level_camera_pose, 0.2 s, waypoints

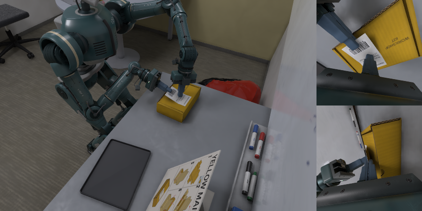R 71 696 770, 83 27 -49, -24 96 14, 0. L 125 697 748, -8 98 -16, 96 12 24, 0. Base. Camera 1531, 2 72 69, 100 -3 0
R518674443583527451476596514000 L531674437492598484596512524000 B500500500

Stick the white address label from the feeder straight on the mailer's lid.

R518673443583526451478597514014 L531679437491598485596512524000
